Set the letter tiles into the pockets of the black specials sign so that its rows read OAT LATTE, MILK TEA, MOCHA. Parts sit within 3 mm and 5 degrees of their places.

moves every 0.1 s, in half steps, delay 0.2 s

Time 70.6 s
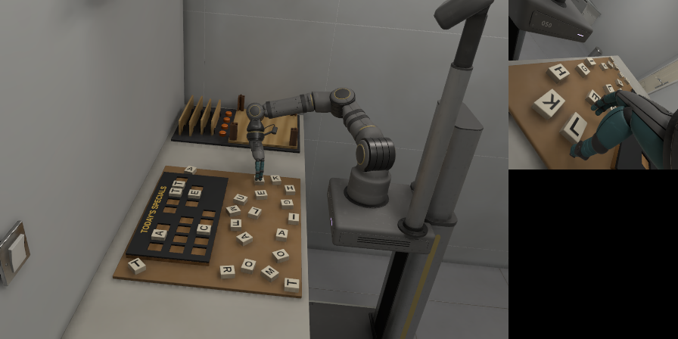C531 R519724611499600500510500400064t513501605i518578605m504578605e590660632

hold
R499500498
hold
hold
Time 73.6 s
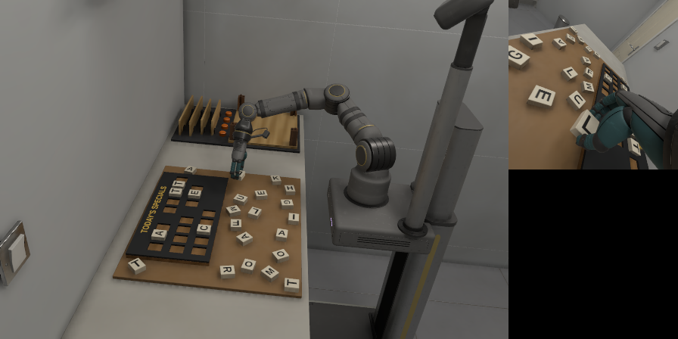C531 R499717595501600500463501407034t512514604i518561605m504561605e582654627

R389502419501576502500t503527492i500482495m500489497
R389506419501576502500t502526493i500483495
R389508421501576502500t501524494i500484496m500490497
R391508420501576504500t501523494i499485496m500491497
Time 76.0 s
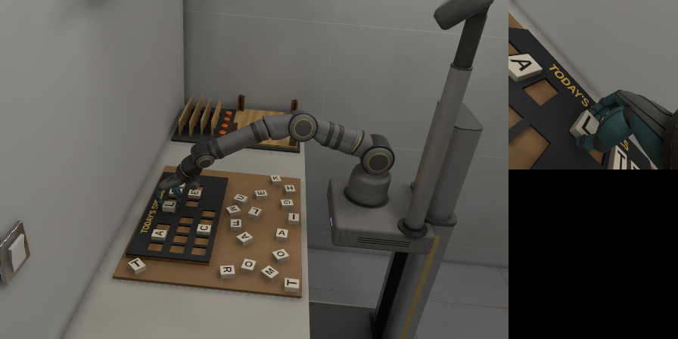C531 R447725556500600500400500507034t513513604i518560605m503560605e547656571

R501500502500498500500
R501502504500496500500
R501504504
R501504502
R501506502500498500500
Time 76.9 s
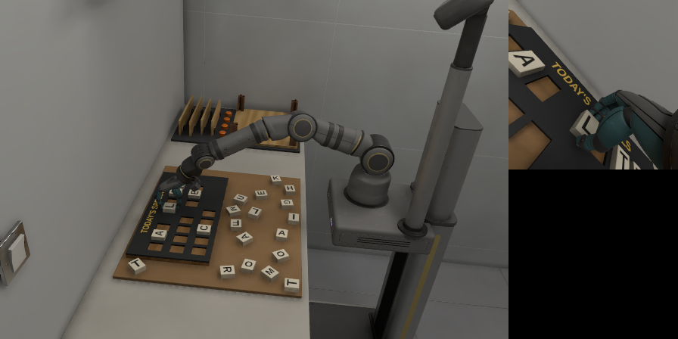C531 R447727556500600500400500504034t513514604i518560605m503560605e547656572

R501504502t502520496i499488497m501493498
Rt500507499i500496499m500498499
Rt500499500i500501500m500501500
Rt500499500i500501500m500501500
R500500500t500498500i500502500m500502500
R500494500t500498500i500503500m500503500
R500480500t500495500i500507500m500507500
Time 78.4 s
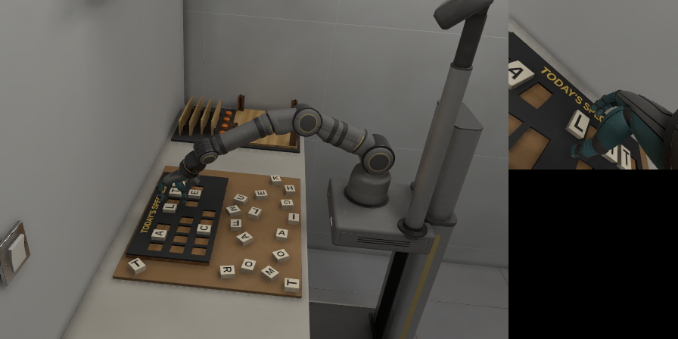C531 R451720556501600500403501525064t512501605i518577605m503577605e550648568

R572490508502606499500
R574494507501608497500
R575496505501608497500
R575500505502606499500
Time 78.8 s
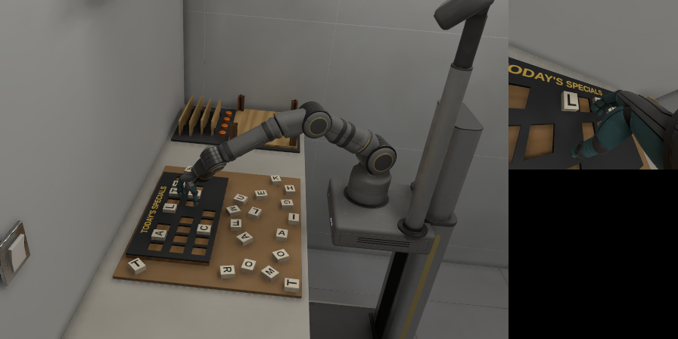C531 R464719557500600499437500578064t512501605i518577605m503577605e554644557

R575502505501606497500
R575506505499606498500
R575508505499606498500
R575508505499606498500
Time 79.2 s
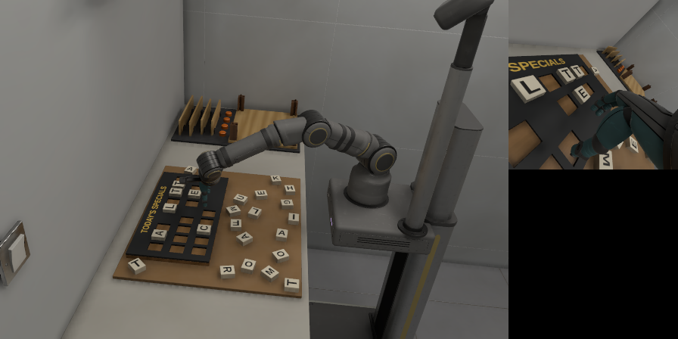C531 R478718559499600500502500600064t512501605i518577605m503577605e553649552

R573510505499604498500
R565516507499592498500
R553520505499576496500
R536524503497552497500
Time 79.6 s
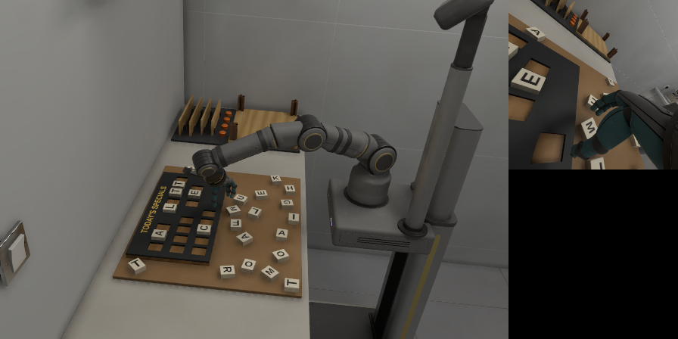C531 R491720559499600500564500576064t512501605i518577605m503577605e551652554

R520526503497530499500
R509522501
R504518500500504500500
hold
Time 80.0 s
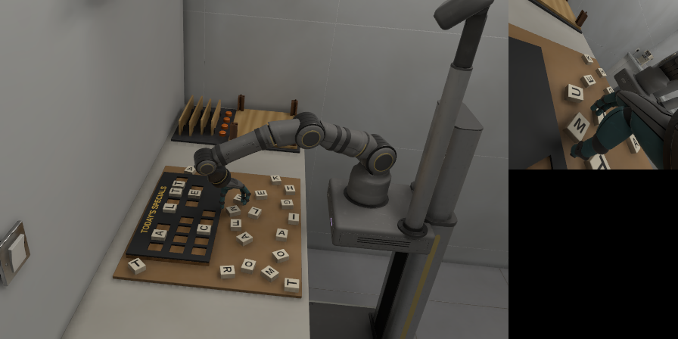C531 R499724560500600500588500547064t512501605i518577605m503577605e550652557

hold
hold
R499514503t500502500i500498500m500497500
R501526504t500508500i500492500m500492500
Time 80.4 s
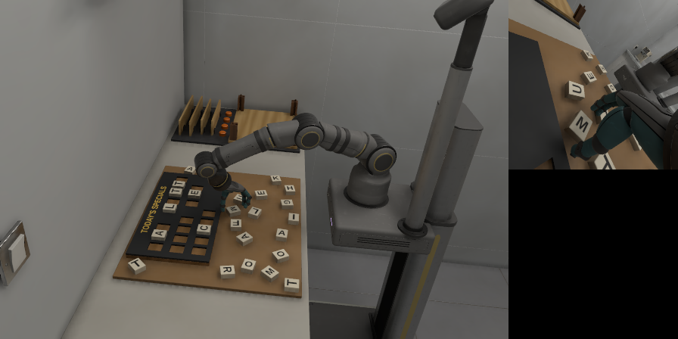C531 R499727560500600500589500545064t512501605i518577605m503577605e550653557

R501526504t500512500i500488500m500488500
R501514502t500511500i500488500m500488500
Rt500511500i500488500m500488500
Rt500509500i500495500m500495500
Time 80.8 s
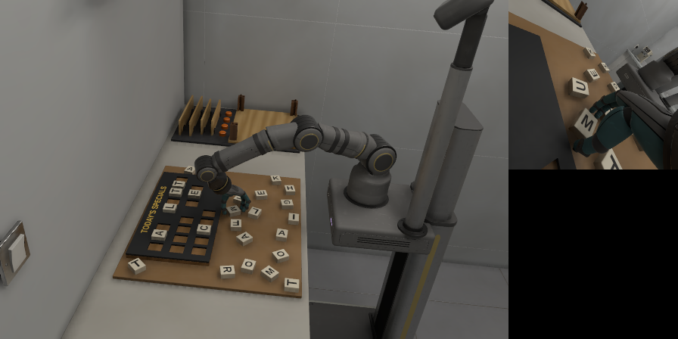C531 R500730560500600500589500545051t513507605i518571605m503571605e549654557

R501490502t500498500i500499500
R501480502t501509498i499493498m500497498
R500466500500498500500t502521495i499486496m501493497
R497456497500492500500t503530491i499481495m501491497
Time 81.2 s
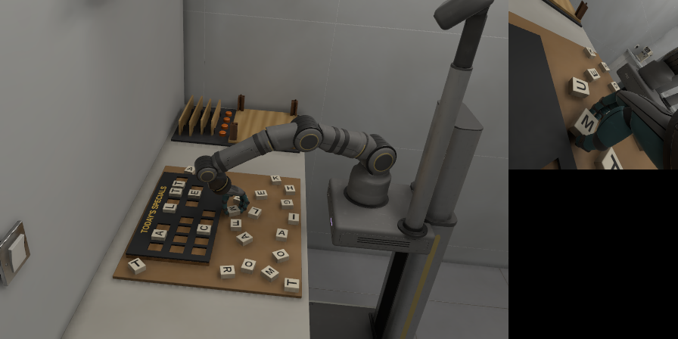C531 R499730560500600500589500545038t513512605i518563606m503563606e549655557

R488452485500476500500
R476454473500456500500t502530491i500480495m500489497
R463466455500432500500t502529491
R453476441500412500500
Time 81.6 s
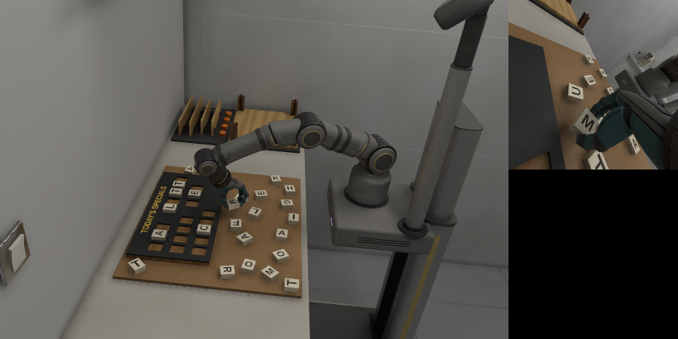C531 R498722558500600500584500554034t513515604i518562605m504562605e551652556

R445486431500398500500
R443488428500392500500
R442492428500390500500e520490469
R442492428501390502500e520478479
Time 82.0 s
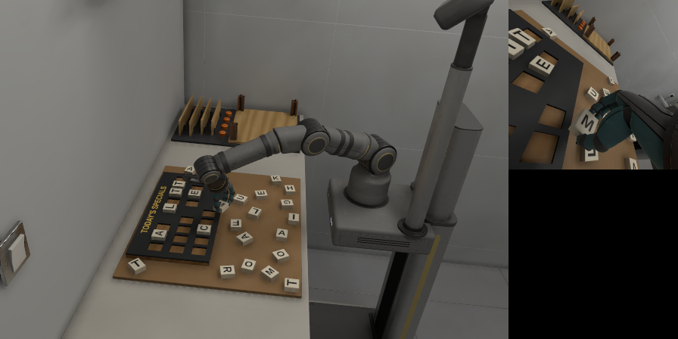C531 R489718547500600500541500591034t513515604i519561605m504562605e553653548

R442496428499390503500t503528491i498481494m500489497
R442500428498388501500
R442504428498388501500
R442506428498390501500
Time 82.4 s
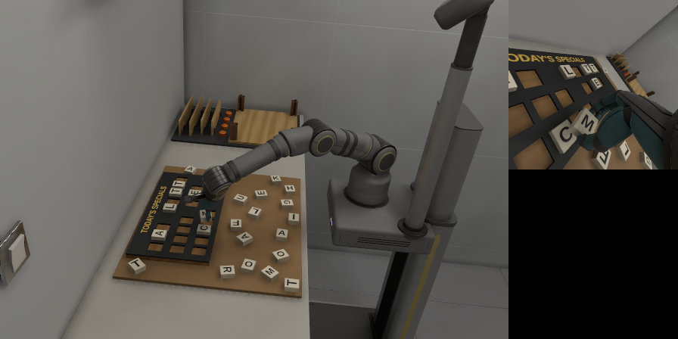C531 R478717533501600500472500596034t513515604i518561605m503562605e556651543

R442508428499390503500
R442508430499392503500
R448506439498404501500
R457506450496422501500
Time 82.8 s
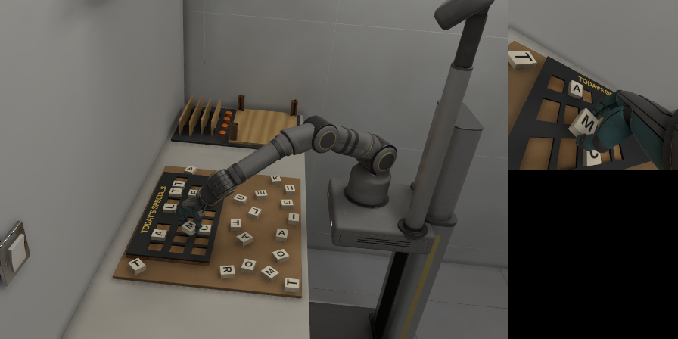C531 R468718519501600501415500553034t513514604i517561605m503561605e557648544

R470510469496448501500
R483516485496470501500
R494522496498488501500
R497524499
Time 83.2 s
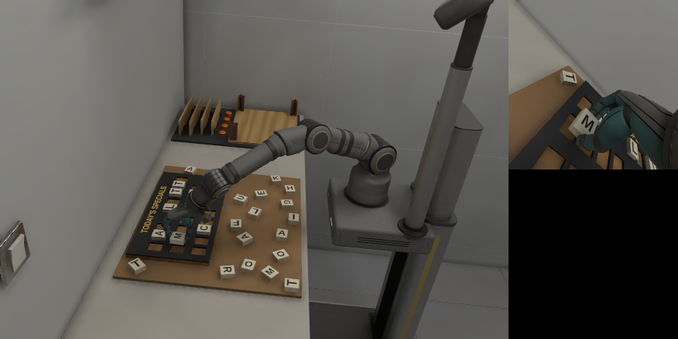C531 R461720510500600501400500510034t513514604i517561605m503561605e553652548

R500522500
R501516502
R501508502
hold
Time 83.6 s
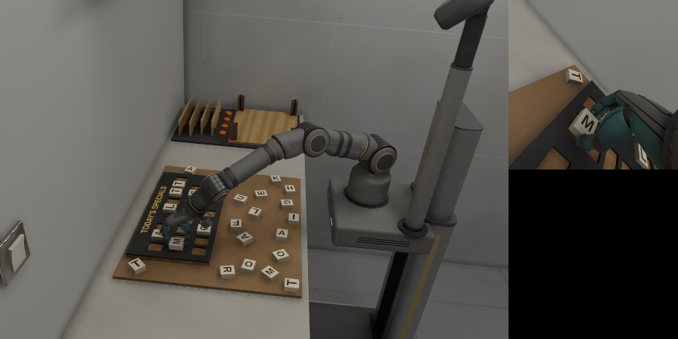C531 R460724510500600500400500507034t513514604i517561605m503561605e552655548

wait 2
R501500502500498500500t502529491
R499502503
R499504503500496500500
R499506503
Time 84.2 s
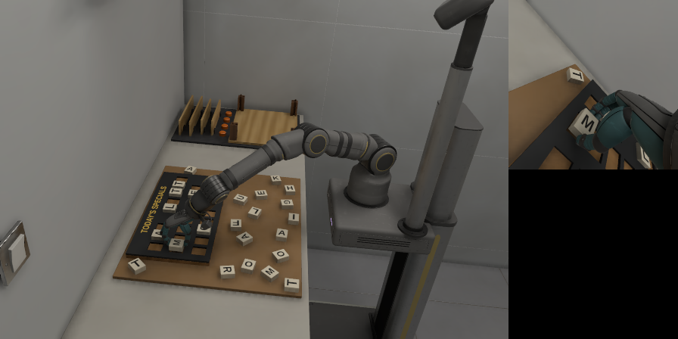C531 R460725510500600500400500506034t513514604i517561605m503561605e552655548

R501508502
R501508502
R501506502
hold
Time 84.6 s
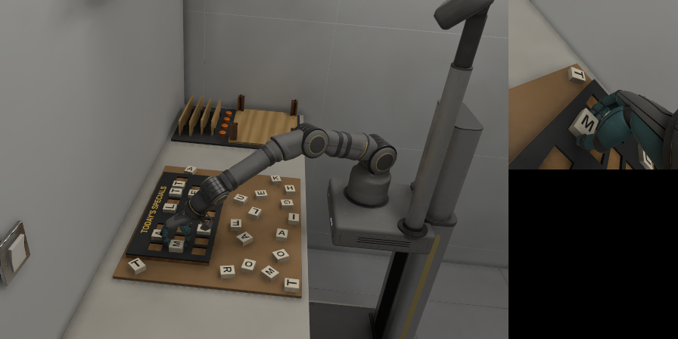C531 R460727510500600500400500505034t513514604i517561605m503561605e552656548

hold
hold
R501504502t501522495i500486496m500492498
Rt500508499i500495499m500497499
Rt500499500i500501500m500501500
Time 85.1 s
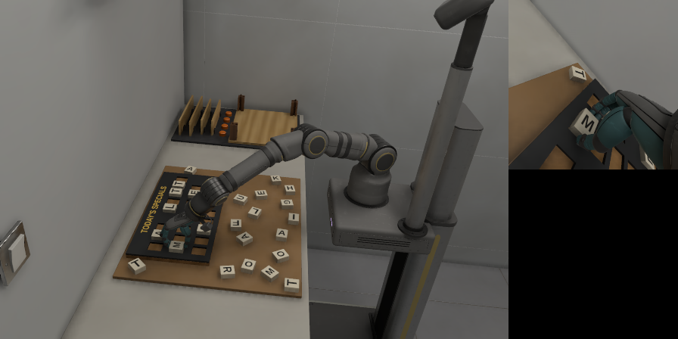C531 R460728510500600500400500505034t513514604i517561605m503561605e552656548

R501502502t500499500i500501500
R501500502t500499500i500502500m500502500
R501494502t500499500i500503500m500503500
R501478502t500495500i500506500m500506500
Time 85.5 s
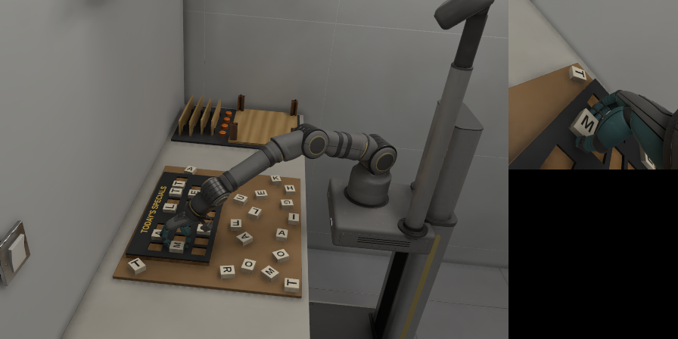C531 R460728510500600500400500505037t513512604i518562605m503562605e552656548

R501464502t500491500i500512500m500511500
R506460500500502500500t500489500i500513500m500513500
R518468497500506500500t500492500
R544478487500514500500t500496500
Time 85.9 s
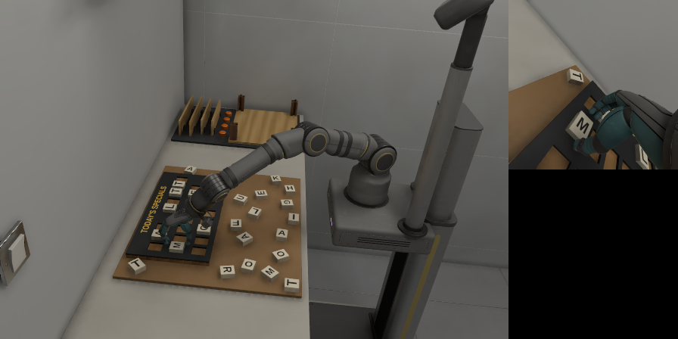C531 R460724510500600500400500505047t512508604i518568605m503568605e552654548

R574486479500522500500t500499500i500501500
R600488471500530500500e554434472
R616488467500536500500
R625488463500538500500
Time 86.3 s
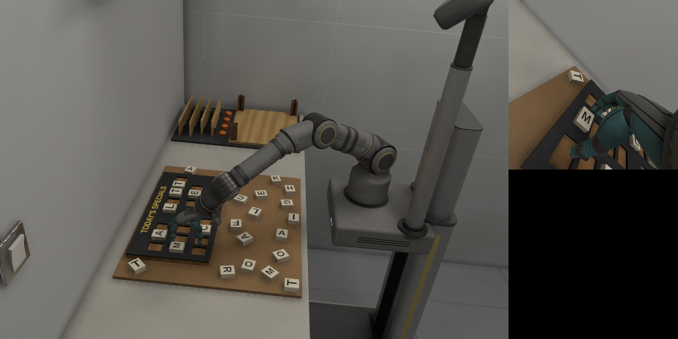C531 R467720507500600500401500512064t512500604i518578605m503578605e557646546

R630490464499540498500
R630496464499540498500
R629502462501540497500
R629510462502538499500
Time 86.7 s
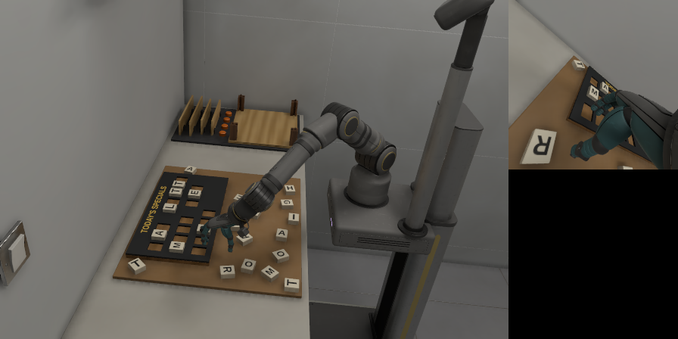C531 R493718500500600499408500539064t512501604i518578605m503578605e569635540

R625514463502538499500
R612520468501534497500
R590522473499528498500
R562526482499518498500
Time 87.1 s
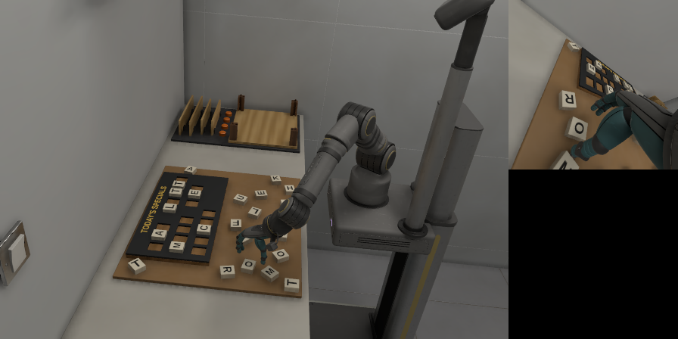C531 R517720493499600500420500560064t512501604i518578605m503578605e579632534

R535526490500510500500
R514524497
R502516499
R498508501499500498500
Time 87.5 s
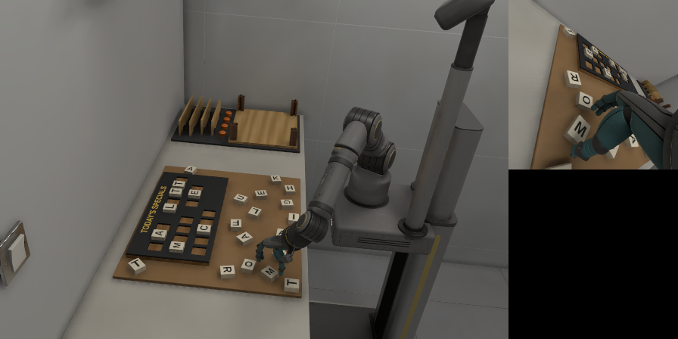C531 R528725490500600500427500569064t512501604i518578605m503578605e582633530

hold
hold
R501500502
hold
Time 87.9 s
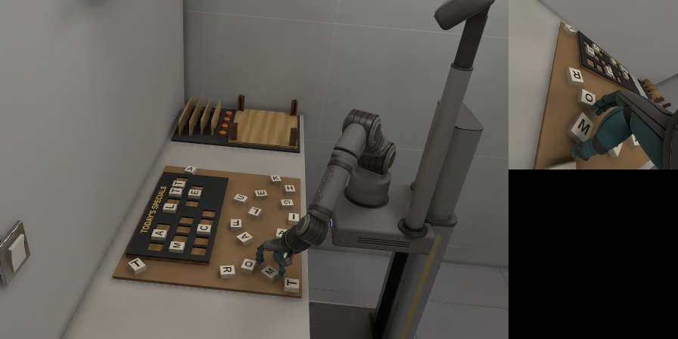C531 R528727490500600500427500569064t512501604i518578605m503578605e582634529

R501502502t500503500i500497500m500497500
R499512503t500508500i500491500m500491500
R500524504t500512500i500488500m500488500
R499524503t500512500i500488500m500488500
R499516503t500511500i500489500m500488500
Rt500509500i500495500m500495500
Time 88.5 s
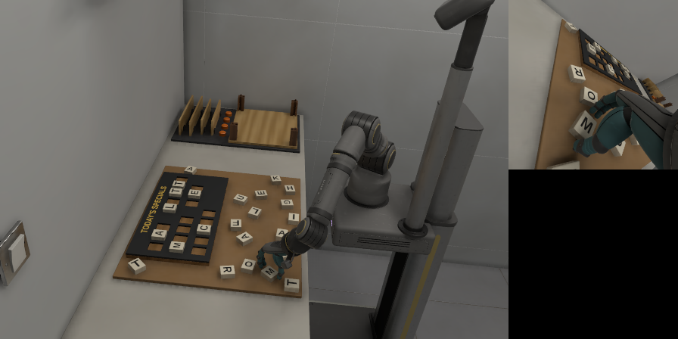C531 R528729490500600500427500569047t512509605i518568605m503569605e581635529

R499498503t500498500i500499500m501500500
R501490502t501509499i500494499m501498499
R499480503t502521495i500486497m500493498
R497466503t503530491i499481495m500490497
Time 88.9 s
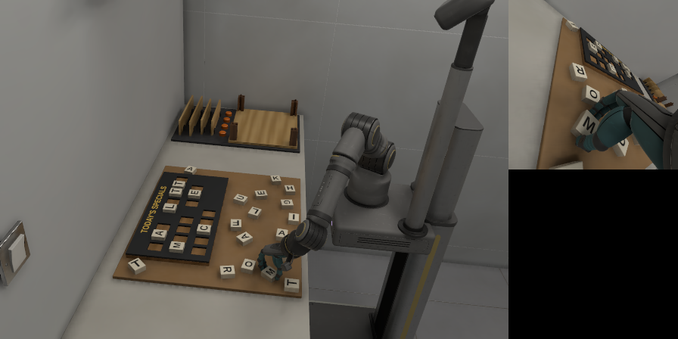C531 R528731490500600500427500569038t512513605i518563605m503564605e581636528

R491456506500496500500
R472450511500488500500t502529491i499479494m500488497
R448452521500480500500
R416462531500470500500
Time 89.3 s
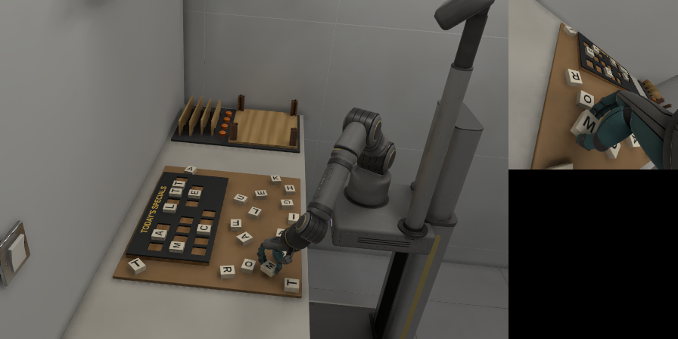C531 R527725490500600500427500568034t513516604i517562605m503563605e582634530

R393474540500460500500
R378484544500454500500
R372492546500450500500
R370500547499450503500
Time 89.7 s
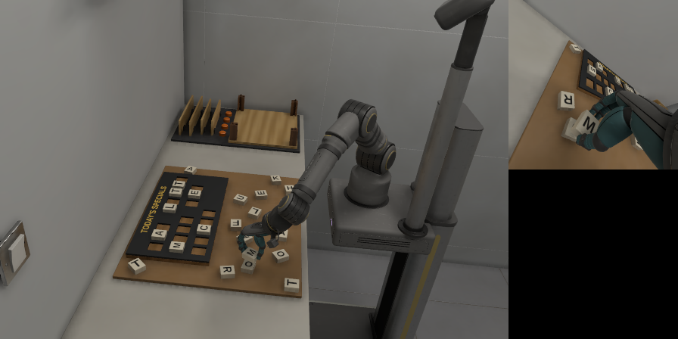C531 R511718496501600500414501551034t513515605i518562605m503562605e579630536

R373508548499450503500
R388510542498456501500t502528492i500481495
R407512537498464501500
R439514524498476501500
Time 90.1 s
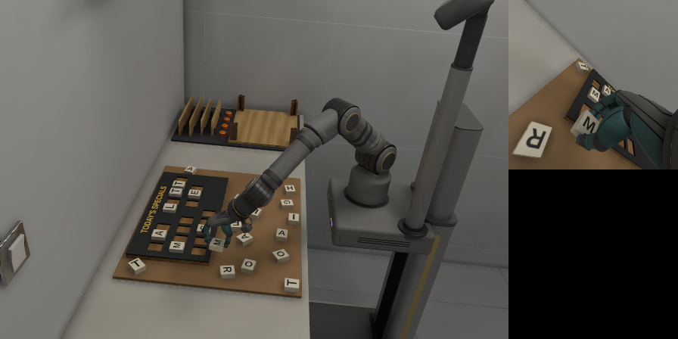C531 R487718504500600500402500521034t513515605i518562605m503562605e570633542

R467518513498486501500t502527492m501490497
R487522505t502526492i499482495
R496524501t502525493
R498522501i498483495
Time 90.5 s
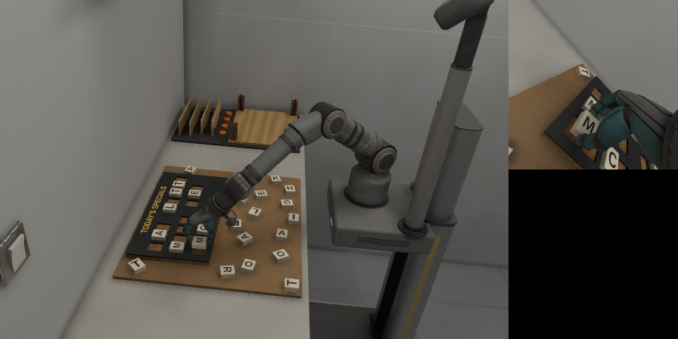C531 R476721508501600500400501507034t513515605i519561605m504562605e562638547

R501516502t502526492
R501508502
Rt502528492i500482495
Rt503529491i500480494m500489497
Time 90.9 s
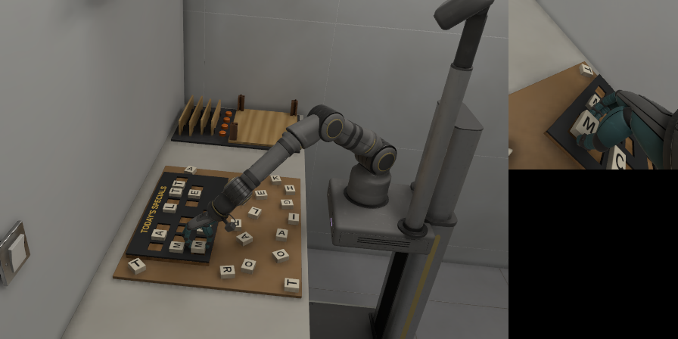C531 R476725508500600500400500506034t513515604i517561605m504562605e561640546

Rt503530491
hold
Rt503529491
R499500503500502500500i499481494
R499502503
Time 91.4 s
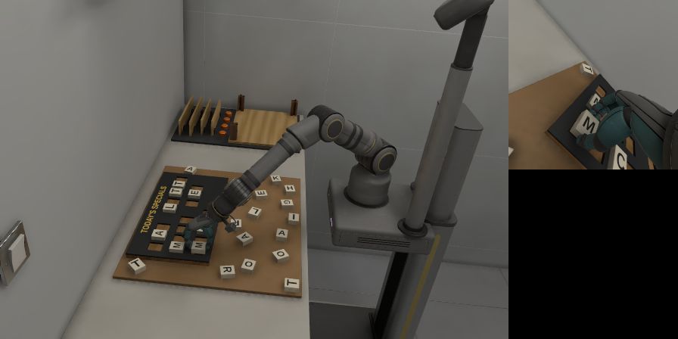C531 R476725508500600500400500506034t513515604i518561605m504562605e561641546

R498504501
R498506501t503528492i499481495
R499508503
R501508502
